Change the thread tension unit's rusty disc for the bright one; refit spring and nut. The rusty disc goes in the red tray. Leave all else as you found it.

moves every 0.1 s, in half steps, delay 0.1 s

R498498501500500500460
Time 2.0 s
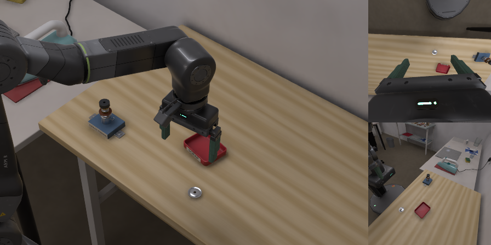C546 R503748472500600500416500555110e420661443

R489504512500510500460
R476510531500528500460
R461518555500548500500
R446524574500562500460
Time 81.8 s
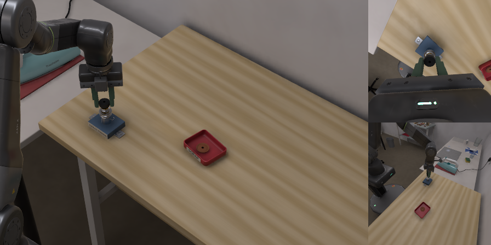C546 R447794553500600500600500509040e414676489

R499498498
hold
hold
R499498498500450500500
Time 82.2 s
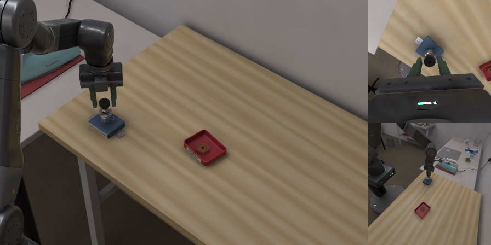C546 R447794553500600500600500509040e414676489

R499498498500400500500
R499498498500380500500
R499498498502378499500
R499498498502378499500
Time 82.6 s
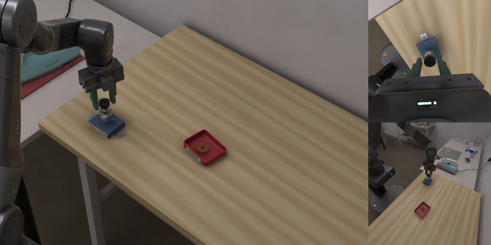C546 R447794553500600500572500570040e414676489

R499498498500378500500
R499500498500378500500
R501500497500378500500
R501498497500378500500
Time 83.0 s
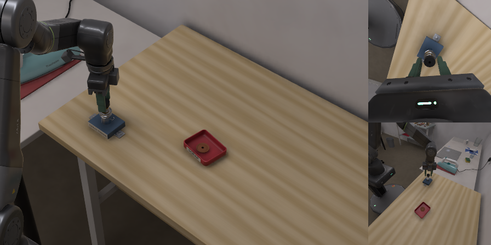C546 R447794553500600500490500599040e414676489

R499498498500378500500
R499498498500380500500
R499498498500380500500
R499498498500378500500
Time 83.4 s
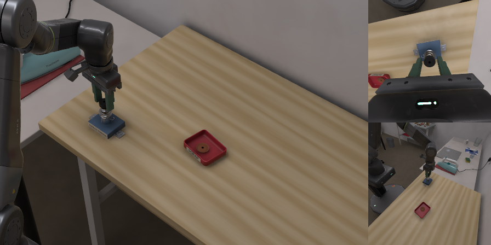C546 R447794553500600500416500555040e414676489

R499500498500378500500
R499500498500378500500
R499498498500378500500
R501498497500378500500
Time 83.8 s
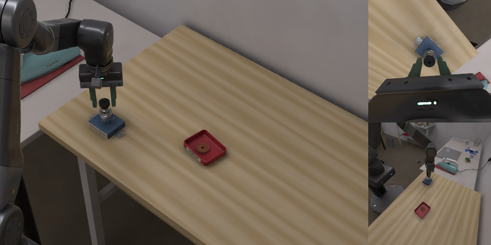C546 R447794553500600500405500469040e414676489

R501498497500378500500
R499498498500378500500
R499498498502378499500
R499498498502378499500
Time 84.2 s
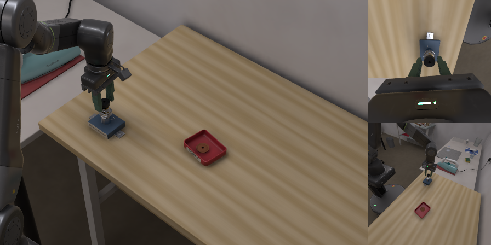C546 R447794553500600499465500406040e414676489

R499498498500386500460
R499500498500428500500
R499500498500474500500
hold
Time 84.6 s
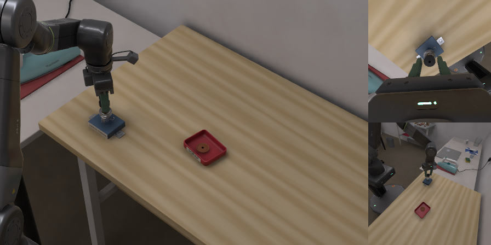C546 R447794553500600500530500404040e414676489

hold
hold
hold
hold
R501498497500550500500
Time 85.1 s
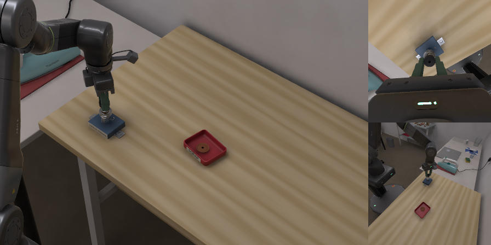C546 R447794553500600500530500404029e414676489

R501498497500600500500
R501498497500620500500
R501498497500620500500
R501498497500620500500
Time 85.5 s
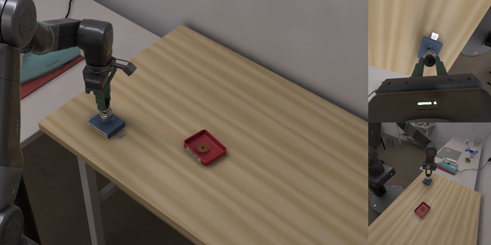C546 R447794553500600500452500412029e414676489

R501498496500622500500
R501498496500622500500
R501498496500622500500
R499498496500622500500
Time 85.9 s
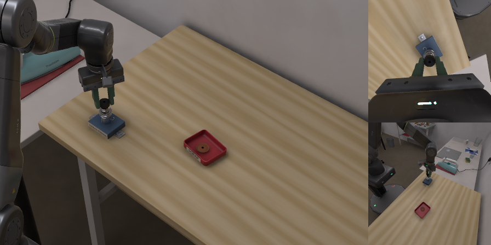C546 R447794553500600500402500482029e414676489

R499498496500622500500
R499498496500622500500
R499498496500622500500
R499498496500622500500
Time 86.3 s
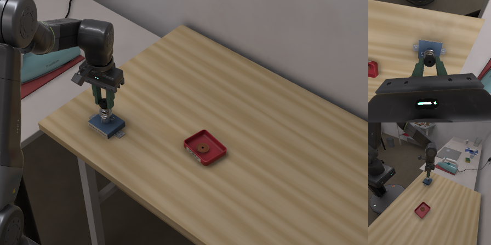C546 R447794553500600500425500566029e414676489

R499498496500622500500
R499498496500622500500
R499498496500622500500
R499498496500622500500
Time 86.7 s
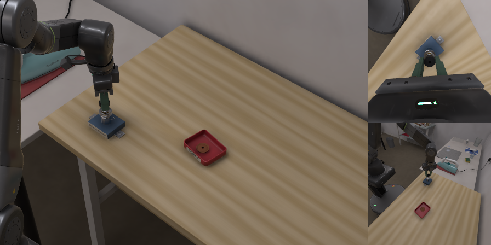C546 R447794553500600500504500600029e414676489

R497498497500622500500
R497498497500622500500
R497498499500622500500
R497498499500622500500
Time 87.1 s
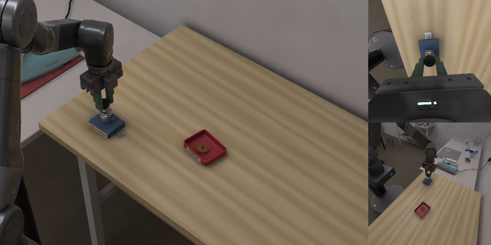C546 R447794553500600500581500559029e414676489

R497498499500614500511
R499498498500572500500
hold
R499498498500504500500
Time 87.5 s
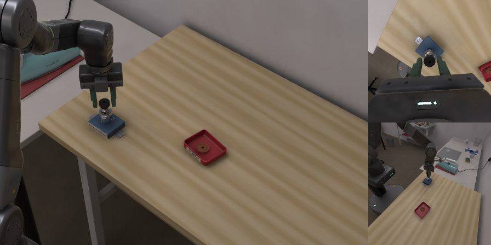C546 R447794553500600500600500509040e414676489

hold
hold
R499500498500450500500
R499500498500400500500
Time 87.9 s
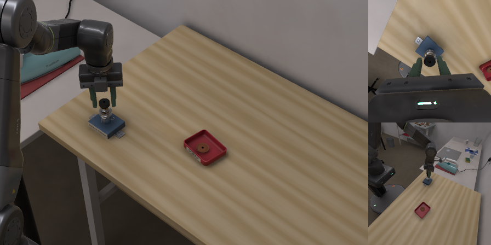C546 R447794553500600500598500522040e414676489

R499498498500380500500
R499498498500378500500
R499498498500378500500
R499498498500378500500
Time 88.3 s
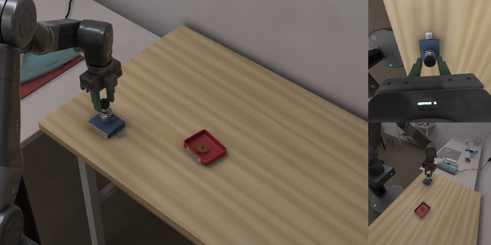C546 R447794553500600500545500589040e414676489

R501498497500378500500
R501498497500378500500
R499500498500378500500
R499498498500378500500
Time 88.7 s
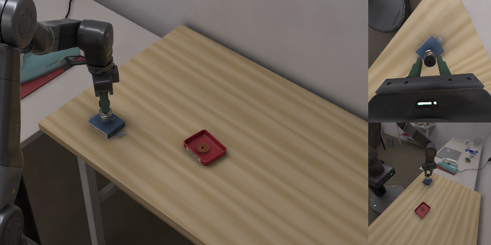C546 R447794553500600500458500591040e414676489

R499498498500378500500
R499498498500378500500
R499500498500378500500
R499500498500378500500
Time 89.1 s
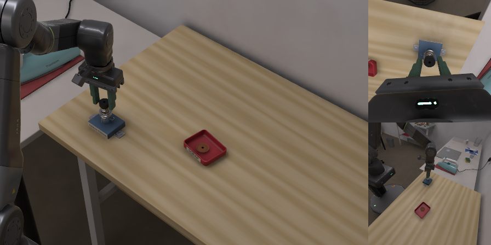C546 R447794553500600500403500523040e414676489

R501498497500380500500
R501498497500380500500
R499498498500378500500
R499498498500378500500
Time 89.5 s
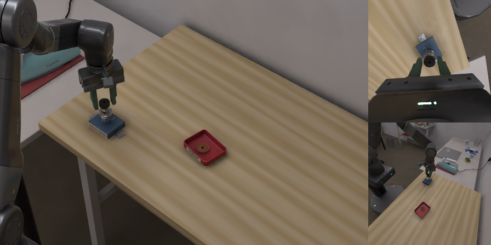C546 R447794553500600500421500439040e414676489

R499498498500378500500
R499498498502378499500
R499500498502378499500
R499498498500386500460
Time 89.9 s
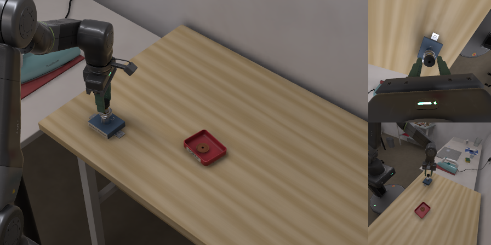C546 R447794553500600500498500400040e414676489

R499498498500428500500
R499498498500474500500
R501500497500496500500
hold
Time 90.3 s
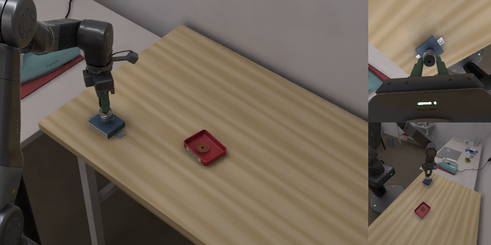C546 R447794553500600500530500405028e414676489

hold
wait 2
R501500497500550500500
R501500497500600500500
R501500497500620500500
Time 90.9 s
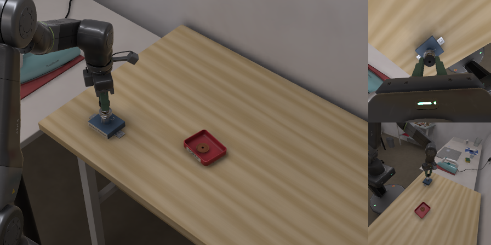C546 R447794553500600500506500400028e414676489

R501500497500622500500
R501500497500624500500
R501500496500624500500
R501500496500624500500
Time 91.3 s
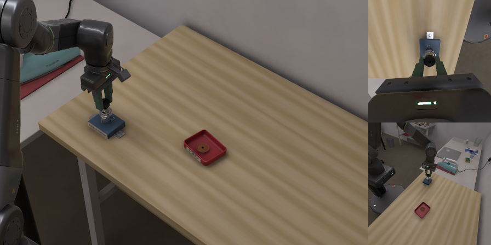C546 R447794553500600500426500432028e414676489

R501500496498624501500
R501500496498622501500
R499500496500622500500
R499500496500624500500
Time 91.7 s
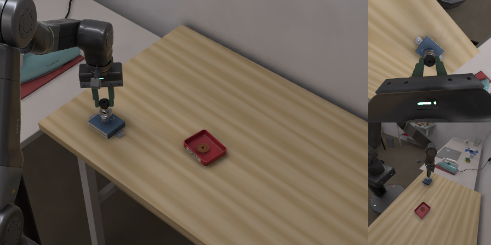C546 R447794553500600500401500515028e414676489

R499500496501624502500
R499500496501622502500
R499500496501622502500
R499500496501622502500
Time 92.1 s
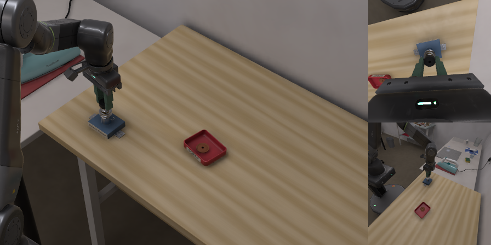C546 R447794553500600500450501587028e414676489

R499500496500624500500
R497500497502624499500
R497500497502622499500
R497500499502622499500
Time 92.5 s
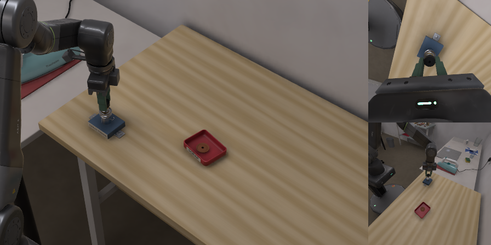C546 R447794553500600499537501593028e414676489

R497500499502622499500
R497500499502622499500
R497500499502614499512
R499500498500572500500
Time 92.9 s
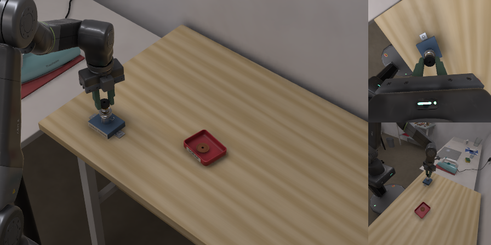C546 R447794553500600500598501521028e414676489

R499500498500528500500
hold
hold
hold
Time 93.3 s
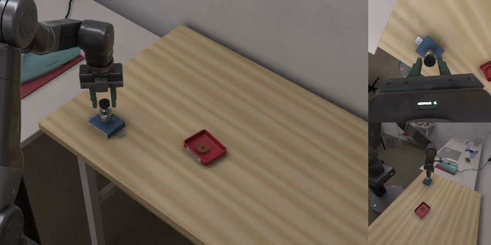C546 R447794553499600500600501508040e414676489

R500498500502450499500
R500496500502400499500
R499496498500380500500
R499498498500378500500
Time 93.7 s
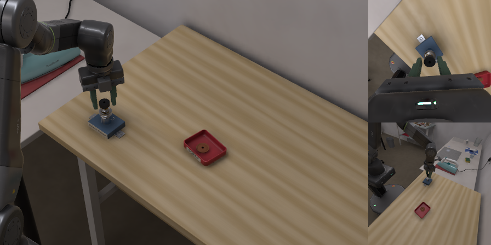C546 R447794553500600500585500552040e414676489

R499500498500378500500
R499500498500378500500
R499498498500378500500
R499498498500378500500
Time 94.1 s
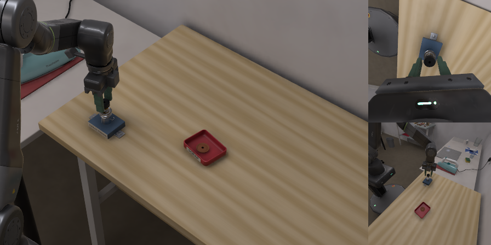C546 R447794553500600500512500599040e414676489

R499498498500378500500
R499500498500378500500
R501498497500380500500
R501498497500380500500
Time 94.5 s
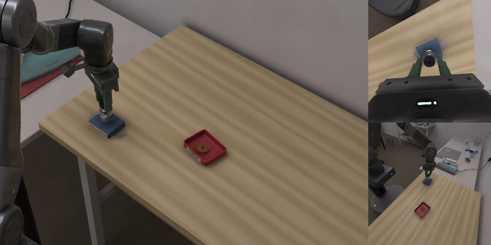C546 R447794553500600500430500572040e414676489

R499498498500378500500
R499500498500378500500
R499500498500378500500
R499498498500378500500
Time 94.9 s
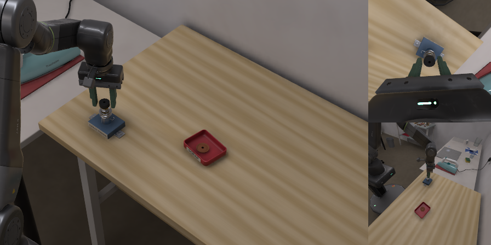C546 R447794553500600500400500491040e414676489

R499498498500378500500
R499498498500378500500
R501498497500378500500
R501498497500378500500
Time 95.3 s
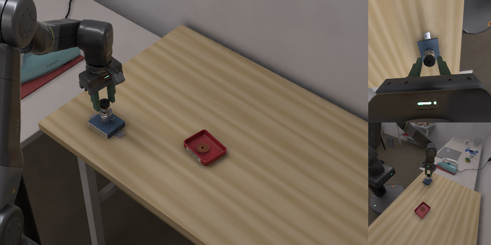C546 R447794553500600500445500416040e414676489

R499498498500378500500
R499498498500378500500
R499498498500378500500
R499500498501388502460
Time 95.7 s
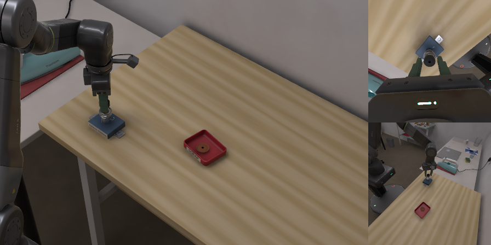C546 R447794553500600500531499405040e414676489

R499500498501428502500
hold
hold
hold
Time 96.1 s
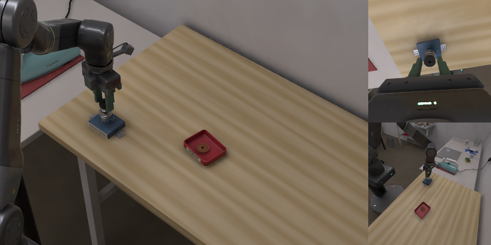C546 R447794553500600500568500427036e414676489

hold
hold
hold
R499498498500546500500
R499498498500592500500
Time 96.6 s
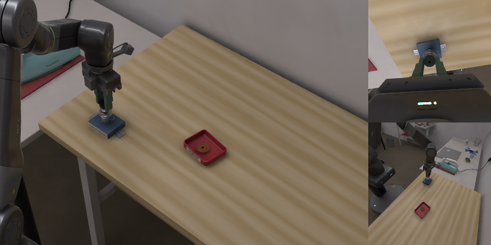C546 R447794553499600500550500413028e414676489

R499498498500612500500
R499498498499614498500
R499498498499614498500
R499500498500614500500
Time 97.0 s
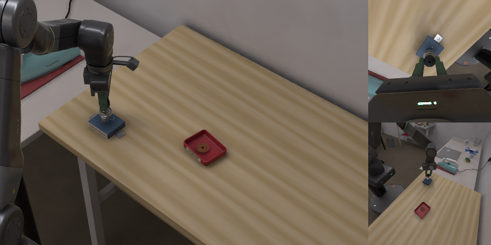C546 R447794553500600500479500402028e414676489

R499498498500614500500
R499498498500614500500
R499498496500616500500
R499498496498616501500
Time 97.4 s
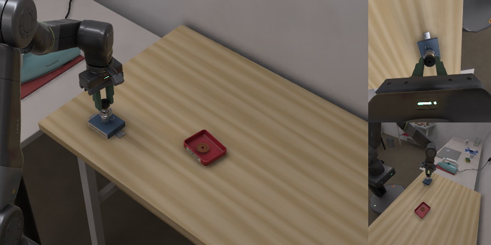C546 R447794553500600500413500450028e414676489

R499498496498614501500
R499500496500614500500
R499498496500614500500
R499498496501614502500
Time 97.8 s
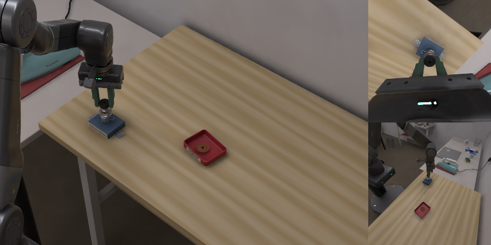C546 R447794553500600500405500532028e414676489

R499498496501614502500
R499498496500616500500
R499498496501616502500
R499500496501614502500
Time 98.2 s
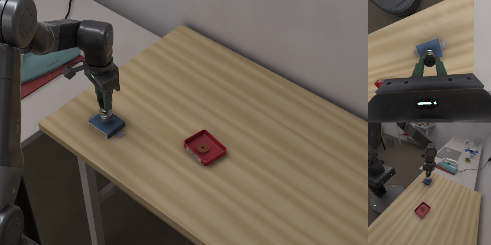C546 R447794553500600500461500592028e414676489

R499498496500614500500
R499498496501614502500
R499498496501614502500
R499498498500614500500
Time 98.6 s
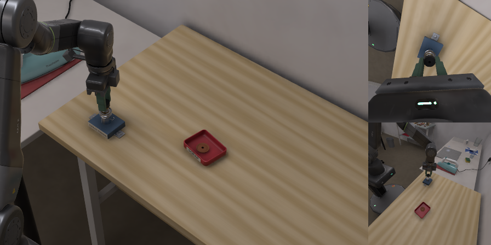C546 R447794553500600500542500591028e414676489

R499498498500616500500
R499500498500612500500
R499500498500590500500
R499498498500566500500
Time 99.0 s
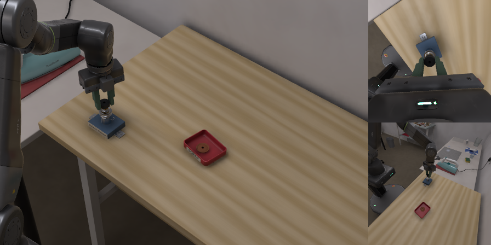C546 R447794553500600500593500537028e414677490

R499498498500538500500
hold
hold
R499498498500504500527
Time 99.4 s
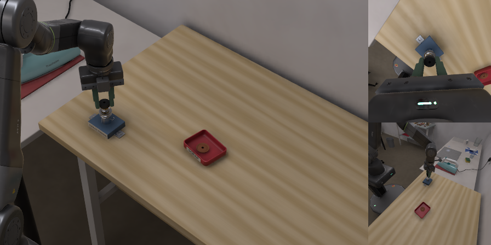C546 R447794553500600499598500522028e414677490

hold
hold
hold
hold
R499500498
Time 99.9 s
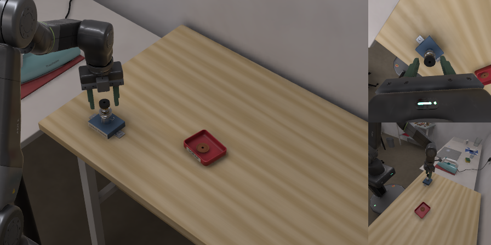C546 R447794553500600499598500521055e414677490

R499496498
R499478498
R499456496
R497432490
R494418483502500499515
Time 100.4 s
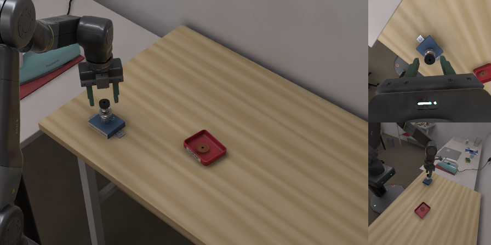C546 R447788552500600499598500521055e413673485

R487418466
R478428446
R473446431
R472462425
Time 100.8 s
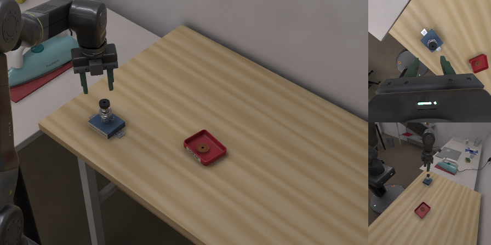C546 R443772544500600501598500521063e408666469

R476476438
R482484457
R490492476
R496496487
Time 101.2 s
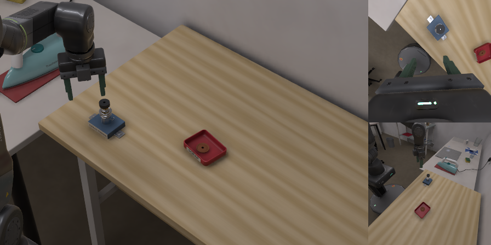C546 R439767533500600501598500521070e405662459

hold
R499498498
hold
hold
